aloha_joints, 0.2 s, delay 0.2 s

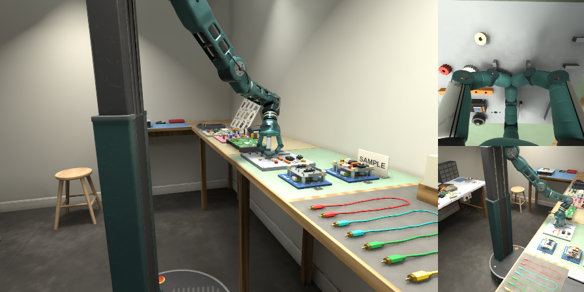R joints -35 35 33 -24 -101 -35, 432 191 7, 0 0 -100, 31 95 0, 1, tips 0 -8 137, 8 4 137, -9 5 137. Torso joints 826. Base. Camera 154 -867 277, 5 98 -20, 100 -6 -2
[-0.605, 0.610, 0.582, -0.411, -1.764, -0.611, 0.01, 0.000, -0.008, 0.137, 0.008, 0.004, 0.137, -0.009, 0.005, 0.137, 0.826, 0.000, 0.000, 0.000]

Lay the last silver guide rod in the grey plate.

[-0.601, 0.580, 0.670, -0.418, -1.816, -0.639, 0.00, 0.000, -0.004, 0.134, 0.003, 0.001, 0.133, -0.003, 0.002, 0.133, 0.826, 0.000, 0.000, 0.000]
